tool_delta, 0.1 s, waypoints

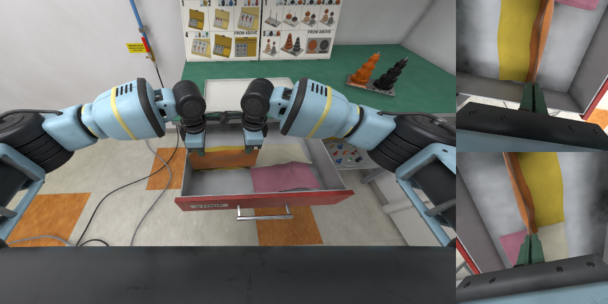R 71 432 322, 0 100 1, -4 -1 100, 2. L -93 432 309, 0 100 -1, 4 -1 -100, 2. Base. Head 0 54. Camera 1239, 0 81 58, 100 0 0

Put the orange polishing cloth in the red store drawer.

R500492511501499500503 L500511510501500500503 B500500500
